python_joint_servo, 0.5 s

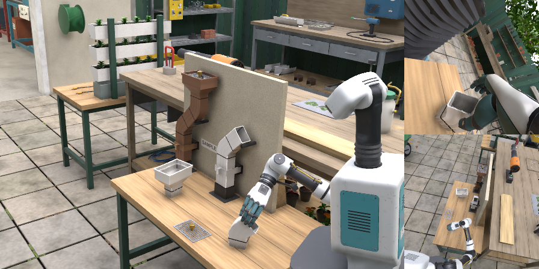R joints 22 36 103 90 -95 -92, 467 -241 132, 31 30 -90, -31 93 20, 76, tips 15 1 125, 21 92 126, 4 93 126, -13 93 121, -28 94 107. Torso joints 226. Base. Camera -163 1123 1059, 50 -79 -37, -84 -54 2
arm.servo_j([0.384, 0.634, 1.793, 1.577, -1.652, -1.604])
arm.gripper.move(0.076)
arm.move_thumb(0.015, 0.001, 0.125)
arm.move_index(0.021, 0.092, 0.126)
arm.move_middle(0.004, 0.093, 0.126)
arm.move_ring(-0.013, 0.093, 0.121)
arm.move_little(-0.028, 0.094, 0.107)
torso.move(0.226)
base.move(0.000, 0.000, 0.000)

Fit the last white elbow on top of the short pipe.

arm.servo_j([0.406, 0.552, 1.691, 1.487, -1.676, -1.690])
arm.gripper.move(0.065)
arm.move_thumb(0.015, 0.010, 0.125)
arm.move_index(0.021, 0.086, 0.126)
arm.move_middle(0.004, 0.086, 0.125)
arm.move_ring(-0.013, 0.089, 0.121)
arm.move_little(-0.028, 0.090, 0.109)
